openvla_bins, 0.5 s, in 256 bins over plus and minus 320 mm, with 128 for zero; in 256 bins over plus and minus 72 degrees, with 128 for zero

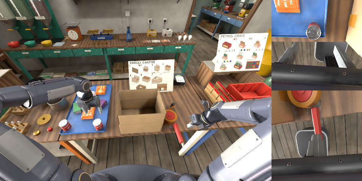R 325 213 664, -26 55 79, 96 19 19, 0. L -260 130 679, 1 71 70, 100 -1 -1, 80. Base. Head 0 45. Camera 1593, 0 -71 -71

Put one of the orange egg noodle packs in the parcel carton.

127 128 128 128 128 128 0 127 128 129 128 128 128 185 146 156 113 128 128
